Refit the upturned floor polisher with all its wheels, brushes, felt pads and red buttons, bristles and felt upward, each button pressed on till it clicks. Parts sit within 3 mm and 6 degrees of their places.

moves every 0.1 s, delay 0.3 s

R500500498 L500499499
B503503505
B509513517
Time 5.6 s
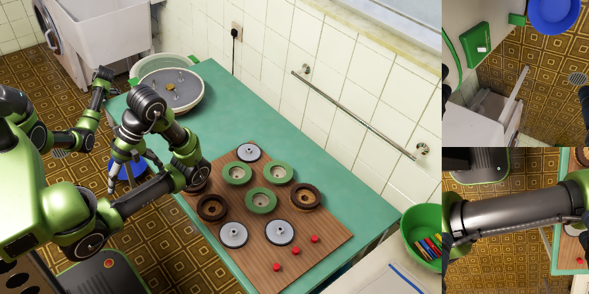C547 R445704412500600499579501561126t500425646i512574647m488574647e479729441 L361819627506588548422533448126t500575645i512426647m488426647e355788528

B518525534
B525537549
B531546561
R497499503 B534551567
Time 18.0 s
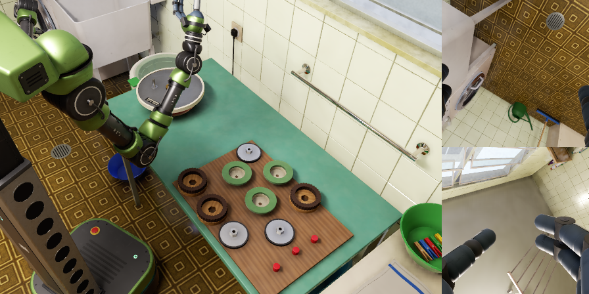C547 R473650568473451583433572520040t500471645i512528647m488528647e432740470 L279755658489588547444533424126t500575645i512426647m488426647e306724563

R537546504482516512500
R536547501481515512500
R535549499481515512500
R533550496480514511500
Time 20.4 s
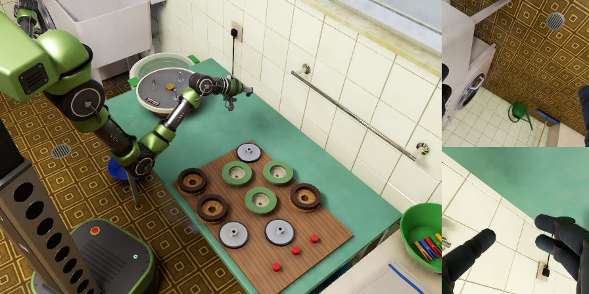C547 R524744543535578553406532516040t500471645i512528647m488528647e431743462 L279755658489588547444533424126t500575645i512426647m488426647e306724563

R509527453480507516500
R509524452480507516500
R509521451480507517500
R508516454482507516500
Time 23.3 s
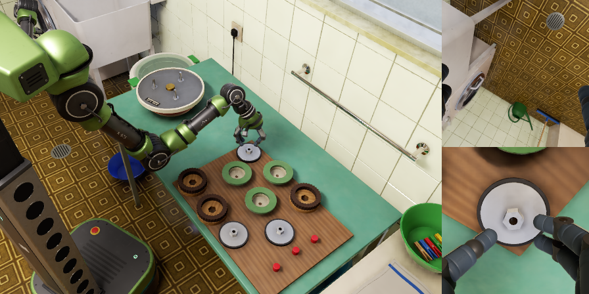C547 R531769506500600500403500525037t500473645i512526647m488526647e445738464 L279755658489588547444533424126t500575645i512426647m488426647e306724563

R499506499t500508498i500494498m500494498
Rt500499500i500501500m500501500
Rt500497501i500498501m500498501
Ri500498502m500498502
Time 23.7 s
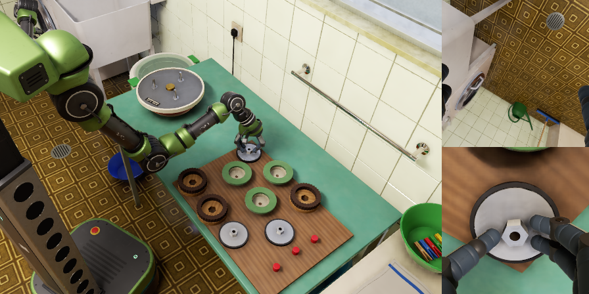C547 R531779506500600500403500525029t500476645i512523646m488523646e443739463 L279755658489588547444533424126t500575645i512426647m488426647e306724563

Ri500497501m500497501
Ri500495500m500495500
Ri500494500m500494500
hold
Ri500495500m500499500
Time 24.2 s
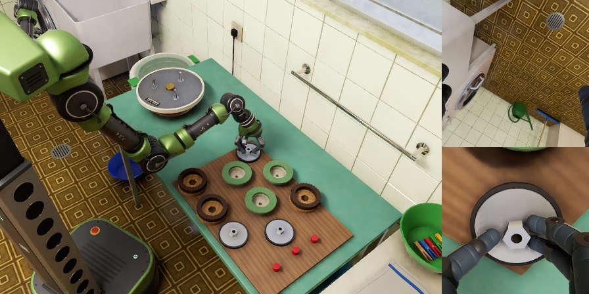C547 R531779506500600500403500525026t500476645i512519647m488519647e443739463 L279755658489588547444533424126t500575645i512426647m488426647e306724563

Ri500494499m500501499
Ri500494499
Rt500503500i500497499m500496499
Rt500507498i500496498m500493498
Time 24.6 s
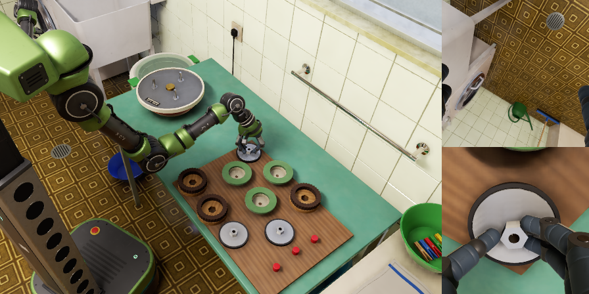C547 R531779506500600500403500525022t500476645i512513647m488515647e443739463 L279755658489588547444533424126t500575645i512426647m488426647e306724563

Rt500506498i500497498
R500499499t500506498i500496498m500495499
R500494499t500506498i500495498m500495499
R500488499t500508498i500494498m500494498
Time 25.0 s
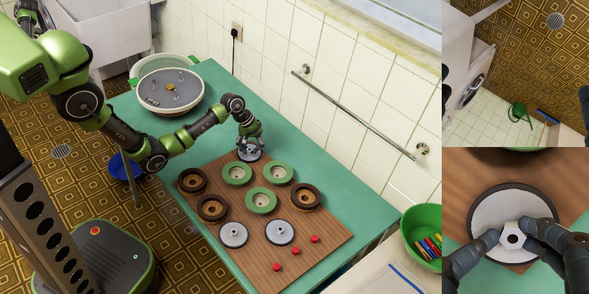C547 R531779506500600500403500525019t500476645i512511647m488513646e443739463 L279755658489588547444533424126t500575645i512426647m488426647e306724563

R500477499
R500469499m500493498
R500468499t500508498i500493497m500492497
R500473499t500509497i500492497m500491497
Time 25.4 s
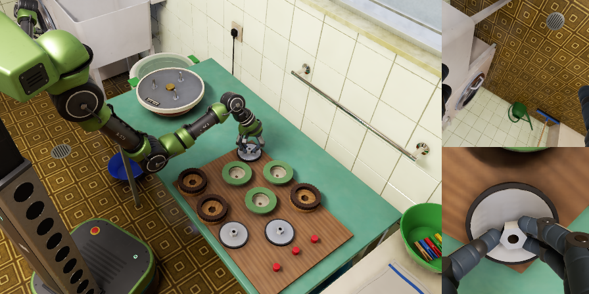C547 R531778506500600500403500525018t500477645i512511646m488513646e443739463 L279755658489588547444533424126t500575645i512426647m488426647e306724563

R500482499t500511496i500491496m500490496
hold
Rm500490496
hold
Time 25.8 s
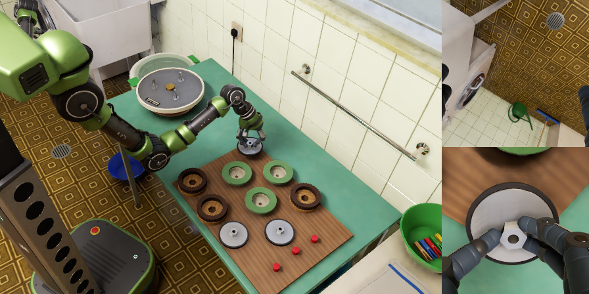C547 R531769506500600500403500525017t500478645i512511646m488513646e445738464 L279755658489588547444533424126t500575645i512426647m488426647e306724563

hold
R497497504
R493495511
R486492525
R479489539501499500500
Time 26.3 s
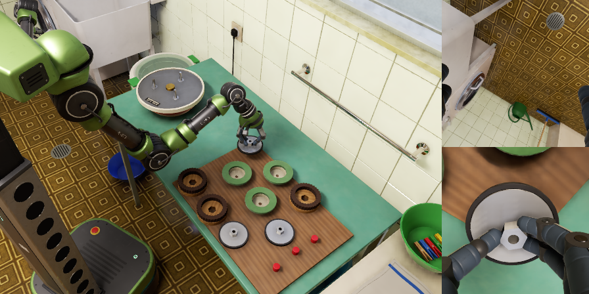C547 R531768506500600500403500525017t500478644i512511646m488513646e445738465 L279755658489588547444533424126t500575645i512426647m488426647e306724563

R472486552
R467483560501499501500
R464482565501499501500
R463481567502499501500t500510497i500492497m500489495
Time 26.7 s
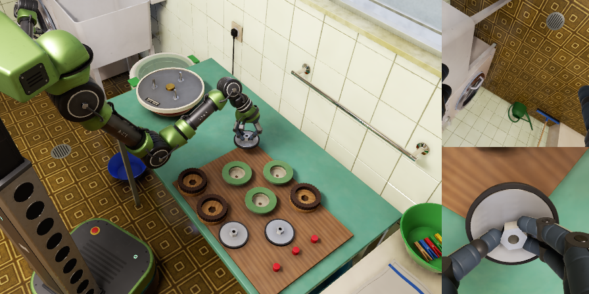C547 R528766511500600500403500525017t500478644i512510646m488513646e445737467 L279755658489588547444533424126t500575645i512426647m488426647e306724563

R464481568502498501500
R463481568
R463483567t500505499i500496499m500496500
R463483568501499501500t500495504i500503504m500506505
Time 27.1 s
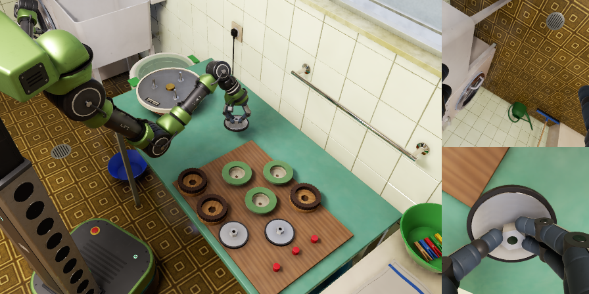C547 R517761533499600501403499524008t500483643i512506644m488508645e444734476 L279755658489588547444533424126t500575645i512426647m488426647e306724563

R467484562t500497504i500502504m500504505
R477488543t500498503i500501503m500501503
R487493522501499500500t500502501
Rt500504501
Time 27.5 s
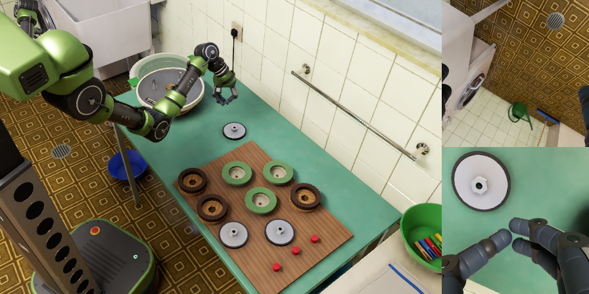C547 R506755555499600502403498522001t500486643i512504645m488505645e443728488 L279755658489588547444533424126t500575645i512426647m488426647e306724563

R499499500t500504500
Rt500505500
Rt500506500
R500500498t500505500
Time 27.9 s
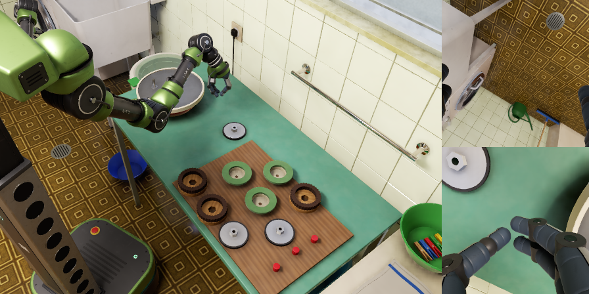C547 R501753563499600502402498521000t500487646i512504647m488505647e442724495 L279755658489588547444533424126t500575645i512426647m488426647e306724563

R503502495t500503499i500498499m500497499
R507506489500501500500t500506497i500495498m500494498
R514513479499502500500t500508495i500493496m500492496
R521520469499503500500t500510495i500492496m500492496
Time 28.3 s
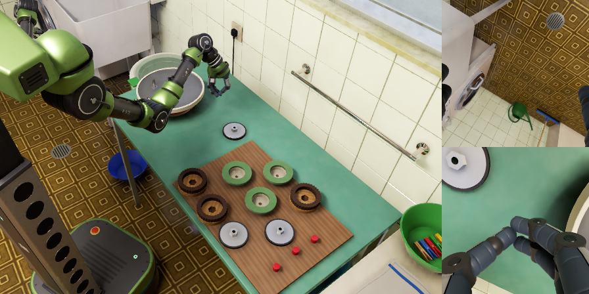C547 R501753563499600503402498521000t500493646i512504647m488505647e442724495 L279755658489588547444533424126t500575645i512426647m488426647e306724563

R528527460499503499500t500501498i500501499m500501499
R533532454499504499500t500487501i500515501m500515501
R533533452499504499500t500477502i500522501m500522501
R531531455499504499500t500478502i500522501m500523501
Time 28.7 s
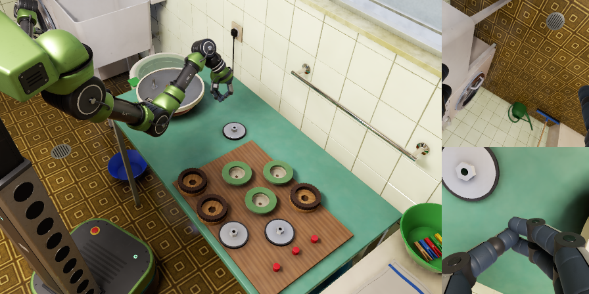C547 R505757557499600502403498523000t500495644i512502646m488502645e443726492 L279755658489588547444533424126t500575645i512426647m488426647e306724563

R525524464499503499500i500516501
R517517474i500509500
R510509485i500504500
hold
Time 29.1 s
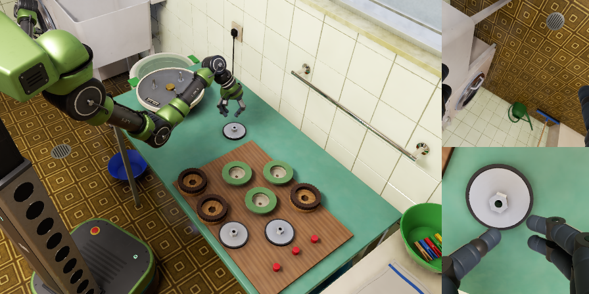C547 R515767543499600501404499527031t500474646i512522647m488522646e444730484 L279755658489588547444533424126t500575645i512426647m488426647e306724563

Rm500501500
hold
hold
R500505499
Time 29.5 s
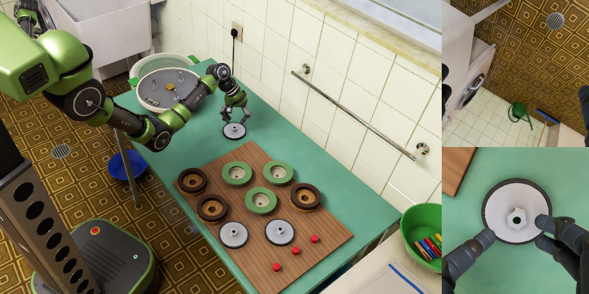C547 R518771539500600500404500528040t500471646i512528647m488527646e445732480 L279755658489588547444533424126t500575645i512426647m488426647e306724563

R499512500t500505500i500495500m500496500
R498522500t500503499i500497499m500498500
R498528500t500508498i500494499m500495499
R499528500t500501500i500499500m500499500
R499522500t500505499i500496499m500496499
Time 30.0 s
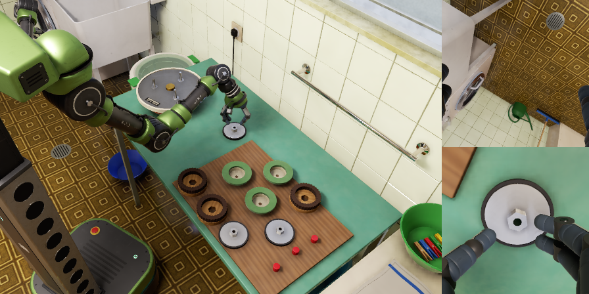C547 R518773539500600500404500528037t500473646i512526647m488526646e445732480 L279755658489588547444533424126t500575645i512426647m488426647e306724563

R500514499t500499501i500500501m500499501
Rt500503500i500497500m500498500
Rt500498501i500501501m500500501
R500500499t500503500i500496500m500497500
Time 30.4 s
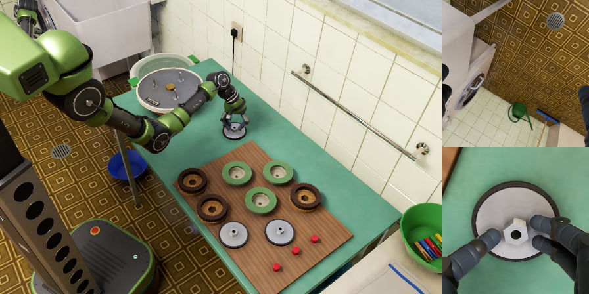C547 R518781539500600500404500528029t500477645i512523646m488523646e444732480 L279755658489588547444533424126t500575645i512426647m488426647e306724563

Rt500504500i500495500m500496500
Rm500495500
Rt500504500i500495500m500495500
Rt500499500i500495500m500495500
Rt500501500i500499500m500499500
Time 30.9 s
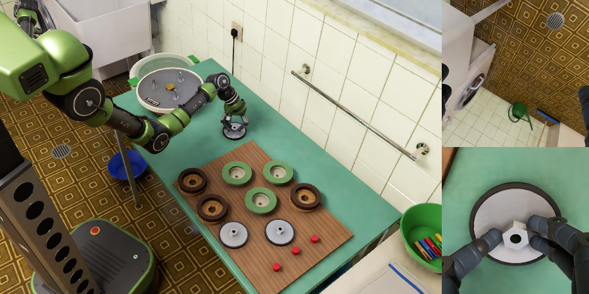C547 R518782539500600500404500528024t500479645i512520647m488521646e443733479 L279755658489588547444533424126t500575645i512426647m488426647e306724563

Rt500506498i500497499m500497499
Rt500512496i500495498m500494498
R500499499t500514494i500491496m500491496
R500495499t500512495
R500488499t500512495i500490496m500490496
R500477499t500511496i500491497m500489497
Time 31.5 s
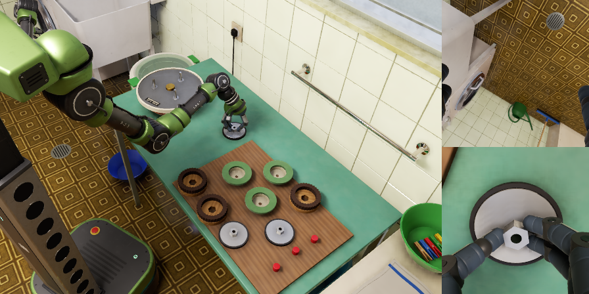C547 R518782539500600500404500528018t500482645i512516647m488518647e443733479 L279755658489588547444533424126t500575645i512426647m488426647e306724563

R500468499
R500468498
R500473498
R500483498
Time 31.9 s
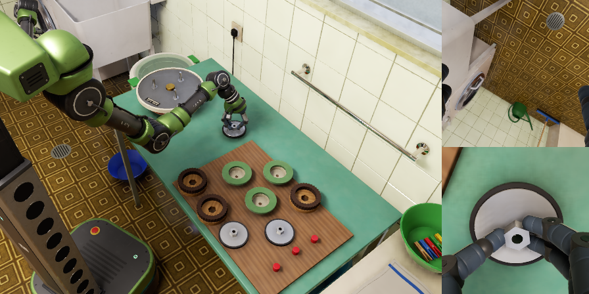C547 R518778539500600500404500528017t500483644i512516646m488518646e444733480 L279755658489588547444533424126t500575645i512426647m488426647e306724563

hold
R500495499
hold
hold
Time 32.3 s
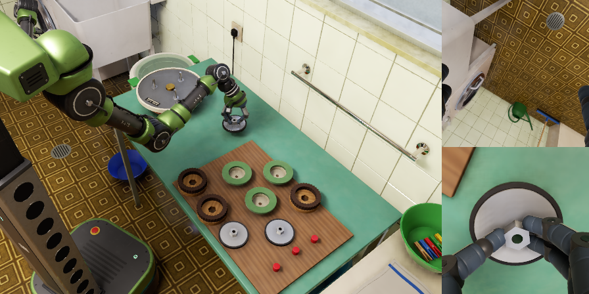C547 R518771539500600500404500528017t500483644i512516646m488518647e444732480 L279755658489588547444533424126t500575645i512426647m488426647e306724563

hold
R497497504500499500500
R494494511500498500500
R486489524500494500500
R480483536500491500500
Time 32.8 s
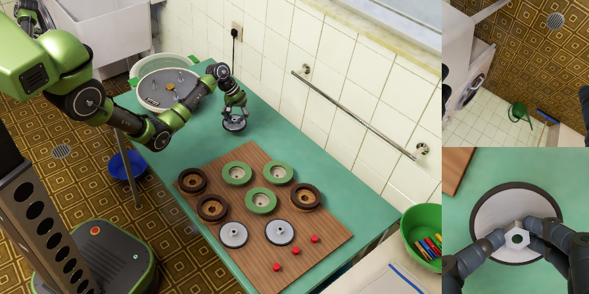C547 R518770539500600500404500528017t500483644i512516646m488518647e444732480 L279755658489588547444533424126t500575645i512426647m488426647e306724563

R473478549500487501500
R469474557501485501500
R466473562501484501500
R465472564501484501500
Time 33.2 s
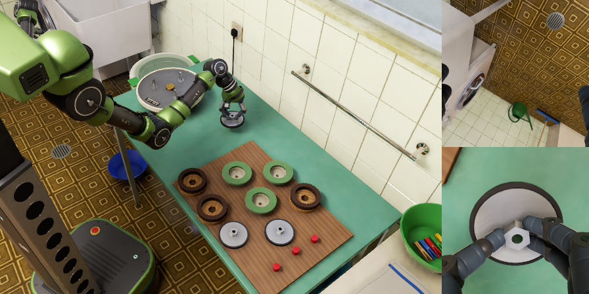C547 R515768545500600500403500524017t500483644i512516646m488518647e444730483 L279755658489588547444533424126t500575645i512426647m488426647e306724563

R464472565501484501500
R464473565501483501500
R464474565501483501500
R464474565501483501500
